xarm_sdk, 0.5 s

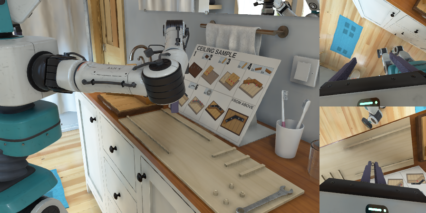R 308 -462 98, 0 -1 -100, 87 49 0, 12. L 290 300 223, 0 0 -100, 0 -100 0, 128. Base. Camera -497 -796 439, 84 41 -36, 43 -90 -1
right.set_servo_cartesian([308.2, -462.2, 97.9, -179.9, 0.3, 119.2])
right.set_gripper_position(82)
left.set_servo_cartesian([290.1, 299.8, 222.8, 179.8, -0.1, 0.2])
left.set_gripper_position(850)
base.move(0.0, 0.0, 0.0)

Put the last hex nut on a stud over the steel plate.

right.set_servo_cartesian([365.1, -399.0, 97.8, -179.8, 0.2, 140.3])
right.set_gripper_position(63)
left.set_servo_cartesian([290.2, 299.8, 222.8, 179.7, -0.1, 0.2])
